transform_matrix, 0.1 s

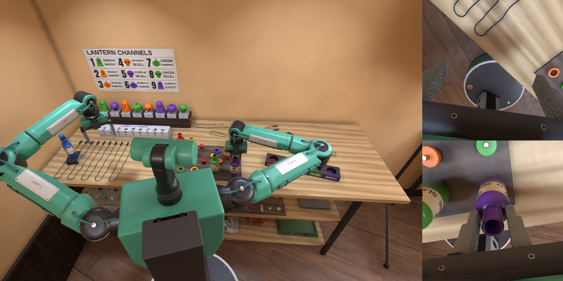R 400 -348 128, 0 0 -100, -31 -95 0, 33. L 558 309 303, 0 0 -100, 29 -96 0, 110. Base. Camera -415 -48 1010, 74 -15 -65, -22 -97 -2
right matrix: 0.952 -0.306 -0.004 0.400 -0.306 -0.952 0.000 -0.348 -0.004 0.002 -1.000 0.128; gripper: 0.033
left matrix: 0.956 0.295 -0.001 0.558 0.295 -0.956 -0.004 0.309 -0.002 0.004 -1.000 0.303; gripper: 0.110
base: 0.000 0.000 0.000

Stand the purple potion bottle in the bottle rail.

right matrix: 0.952 -0.306 -0.005 0.400 -0.306 -0.952 0.000 -0.348 -0.005 0.002 -1.000 0.128; gripper: 0.000
